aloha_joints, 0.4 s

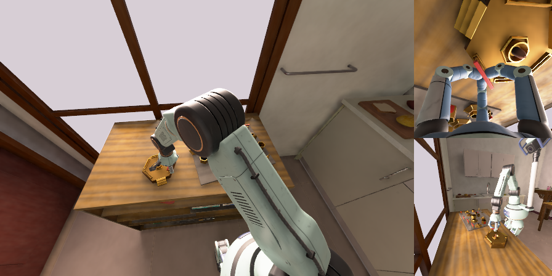R joints -38 44 94 -3 32 25, 434 362 39, 7 9 -99, 96 27 9, 3, tips 0 -9 130, 11 6 131, -7 2 129. Torso joints 307. Base. Head -6 50. Camera 46 201 715, 64 -7 -77, -11 -99 0
[-0.666, 0.767, 1.633, -0.055, 0.554, 0.430, 0.02, 0.000, -0.009, 0.130, 0.011, 0.006, 0.131, -0.007, 0.002, 0.129, 0.307, 0.000, 0.000, 0.000, -0.106, 0.872]

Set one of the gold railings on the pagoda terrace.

[-0.666, 0.783, 1.628, -0.056, 0.546, 0.431, 0.00, 0.000, -0.003, 0.127, -0.002, -0.001, 0.122, 0.003, -0.001, 0.123, 0.307, 0.000, 0.000, 0.000, -0.107, 0.872]
